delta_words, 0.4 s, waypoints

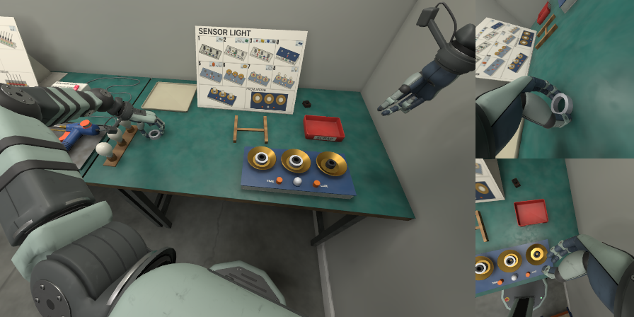R 345 285 352, -67 72 -18, 63 68 37, 15, tips 12 25 104, 20 53 105, 5 53 105, -8 34 56. L -324 533 503, 0 100 1, -92 0 -39, 38, tips 12 -12 105, 20 -63 106, 5 -63 106, -8 -34 56. Base. Head 22 54. Camera 546, 0 81 58, 100 0 0

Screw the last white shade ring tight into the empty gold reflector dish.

R right 1 tipaway 0 open 1t500500500i500500500m500500500r500500500 L right 1 up 3 tipaway 0 close 18t501485498i499507498m500506498r500500497 B500500500 E498499
